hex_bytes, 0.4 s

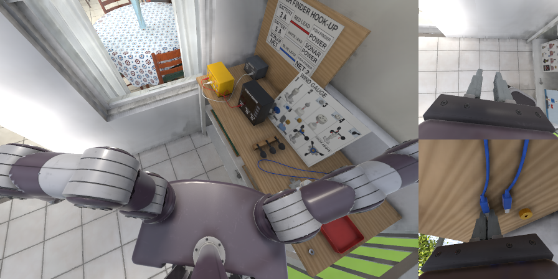R 701 796 168, 36 93 -10, 24 1 97, 7. L -516 708 212, -12 86 49, 97 1 23, 28. Base. Camera 813, 0 87 49, 100 0 0

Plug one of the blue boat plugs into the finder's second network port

86F8415EB7FD8207E5FF581687C80A7C97F7801688800800800
